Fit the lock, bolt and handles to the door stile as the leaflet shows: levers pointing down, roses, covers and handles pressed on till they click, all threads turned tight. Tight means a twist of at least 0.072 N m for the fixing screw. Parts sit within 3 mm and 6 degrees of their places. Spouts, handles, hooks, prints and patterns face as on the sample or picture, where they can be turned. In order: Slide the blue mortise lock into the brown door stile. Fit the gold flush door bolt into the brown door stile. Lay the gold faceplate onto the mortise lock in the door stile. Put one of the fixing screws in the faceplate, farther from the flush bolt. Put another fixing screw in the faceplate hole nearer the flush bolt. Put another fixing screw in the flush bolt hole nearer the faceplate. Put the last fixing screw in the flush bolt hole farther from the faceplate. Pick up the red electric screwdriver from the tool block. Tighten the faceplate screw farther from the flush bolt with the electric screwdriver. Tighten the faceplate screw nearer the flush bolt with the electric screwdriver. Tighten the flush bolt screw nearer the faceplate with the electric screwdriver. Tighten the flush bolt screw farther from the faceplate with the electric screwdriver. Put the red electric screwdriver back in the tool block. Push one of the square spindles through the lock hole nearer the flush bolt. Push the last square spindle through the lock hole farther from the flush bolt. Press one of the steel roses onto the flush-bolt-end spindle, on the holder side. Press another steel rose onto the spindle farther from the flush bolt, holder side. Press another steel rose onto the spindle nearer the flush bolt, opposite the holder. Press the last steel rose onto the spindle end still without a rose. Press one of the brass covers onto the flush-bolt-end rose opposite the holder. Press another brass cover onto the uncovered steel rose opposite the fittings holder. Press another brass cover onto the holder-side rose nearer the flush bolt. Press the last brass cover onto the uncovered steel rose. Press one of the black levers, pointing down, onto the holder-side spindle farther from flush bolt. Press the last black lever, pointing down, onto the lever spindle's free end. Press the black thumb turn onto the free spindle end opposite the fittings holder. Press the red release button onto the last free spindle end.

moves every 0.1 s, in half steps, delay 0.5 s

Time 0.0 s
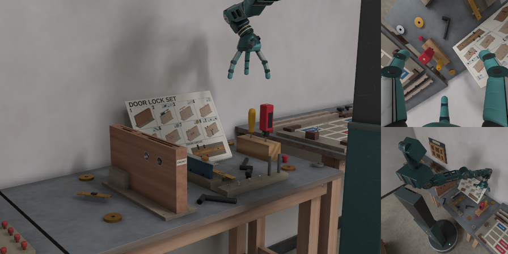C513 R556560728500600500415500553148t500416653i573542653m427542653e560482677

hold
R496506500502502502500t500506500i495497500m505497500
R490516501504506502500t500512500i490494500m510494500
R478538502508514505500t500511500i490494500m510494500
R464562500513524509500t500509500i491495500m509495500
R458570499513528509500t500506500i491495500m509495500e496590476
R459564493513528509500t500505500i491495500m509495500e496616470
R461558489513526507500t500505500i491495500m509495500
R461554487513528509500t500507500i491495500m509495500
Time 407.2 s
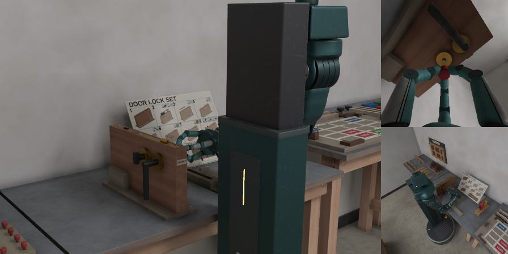C513 R492609631422501438516403479018t500482651i514508651m485509651e570619612

Ri468480473m533478472
Ri468480473m533478472
R498500500i468480473m533478472
R492500495i468480473m533478472
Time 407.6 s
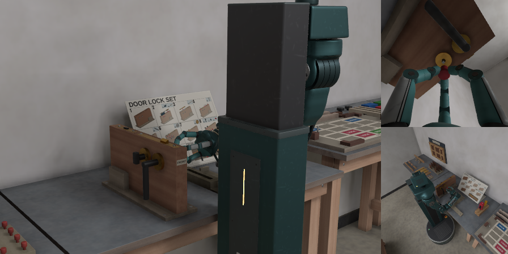C513 R490609630422500438516403480018t500482651i514508651m485509651e570619611

R481500487500502500500i468480473m533478472
R475500482i468480473m533478472
R473500480500502500500i468480473m533478472
R475500482i468480473m533478472
R481500485500502500500i468480473m533478472
R487500489i468480473m533478472
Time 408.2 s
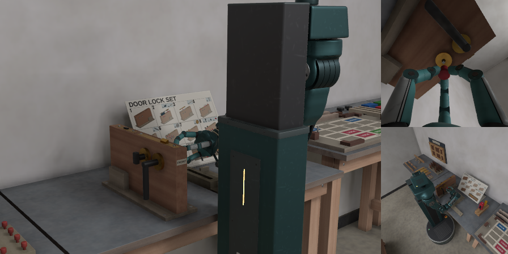C513 R490609630422500438516403480018t500482651i514508651m485509651e570619611

R489500491i468480473m533478472
R489500493i468480473m533478472
R491500493i468480473m532478472
Ri468480473m532478472
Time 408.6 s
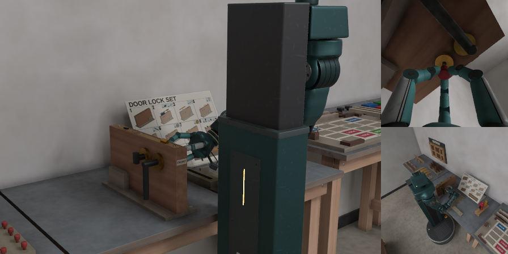C513 R484609626421500439516403480018t500482651i514508651m485509651e569619609

R498500498i468480473m532478472
R500500500i468480473m532478472
Ri468479473m532478472
Ri468479473m532478472
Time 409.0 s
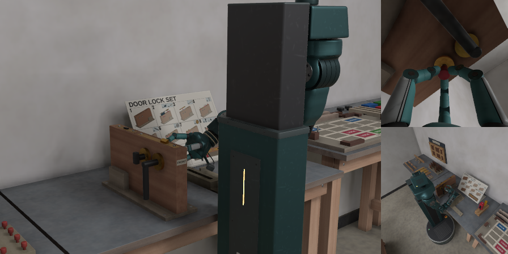C513 R482609624420500439516403480018t500482651i514508651m485509651e568620609

R498500498i468479473m532477472
R494500494i468479473m532477472
R489500491i468479473m532477472
R489500491i468479473m532477472
R487500491i468479473m532477472
R483500487i468479473m532477472
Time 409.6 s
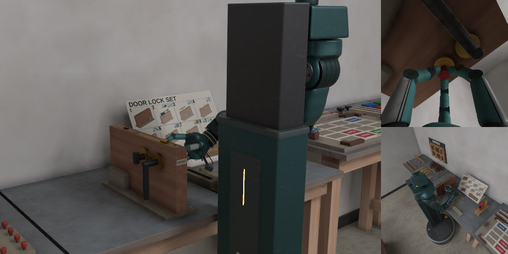C513 R481609623420500439516403480018t500482651i514508651m485509651e568620608

R481500485i468479473m532477472
R479500483i468479473m532477472
R479500481
hold
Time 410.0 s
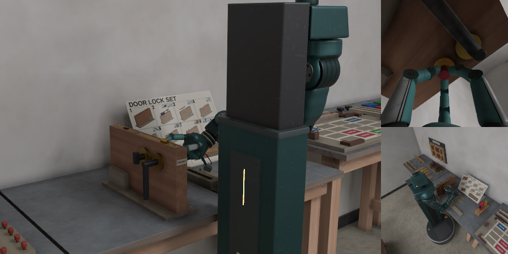C513 R480609622420500439516403480018t500482651i514508651m485509651e567620608

R479500483
hold
R481500483
R485500489
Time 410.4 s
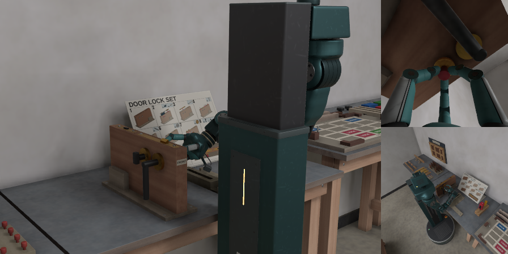C513 R479609622420500440516403480018t500482651i514508651m485509651e567620608

R492500495t500522488i473485481m527484481
R498500498t500508497i490494495m510494495
R500500500t500499500i500500501m500500501
R500500500t500499500i501500500m499500500
R500500500t500499499i501501499m499500499
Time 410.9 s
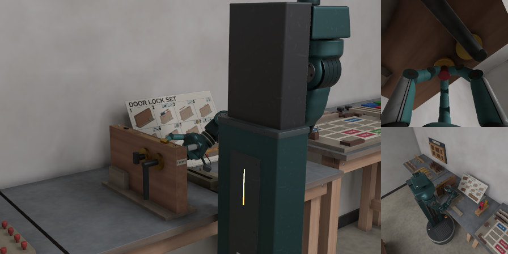C513 R479609622420500440516403480018t500482651i514508651m485509651e567620608

R502500502t500498499i501501499m499501499
R506500506t500494500i505503500m495503500
R519500515t500493501i507504501m493504501
R530500522t500495501
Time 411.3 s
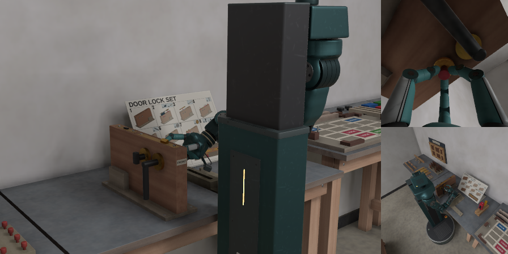C513 R480609622420500439516403480021t500481652i515509651m484509652e567620608

R538498529
R542494533
R543482535
R540470531
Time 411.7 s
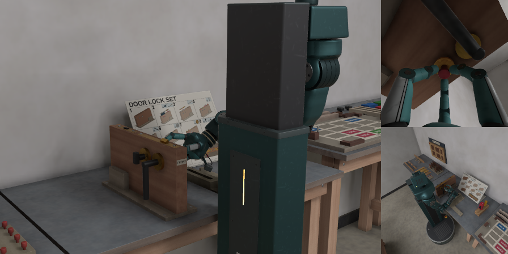C513 R481609623421500439516403480030t500476651i519511651m480511652e567620608

R530470524
R521480517
R511490507
hold
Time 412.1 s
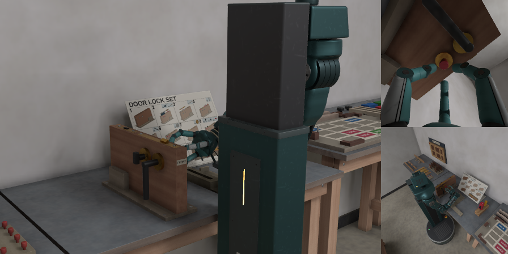C513 R489608629420500440516403480039t500472652i524514652m476514652e570620610

hold
hold
hold
hold
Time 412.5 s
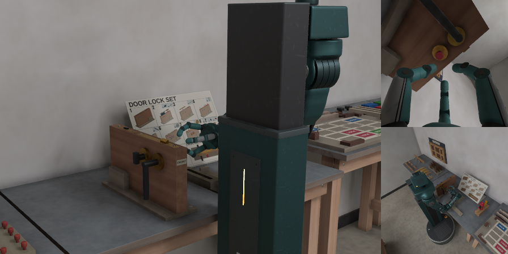C513 R495603634420500440515403480039t500472652i524514652m476514652e571618614

hold
hold
hold
hold
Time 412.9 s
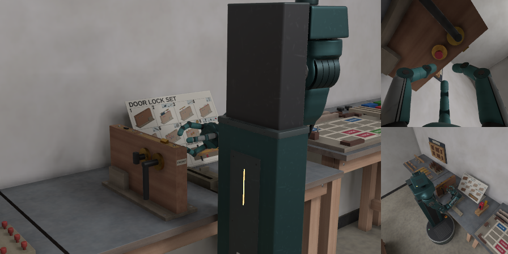C513 R495603634420500439516403480039t500472652i524514652m476514652e571618615

hold
hold
hold
hold
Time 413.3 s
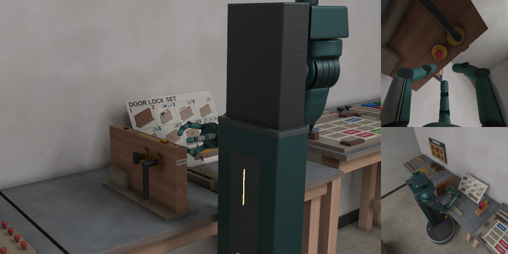C513 R495603634420500439516403480039t500472652i524514652m476514652e571618615

done
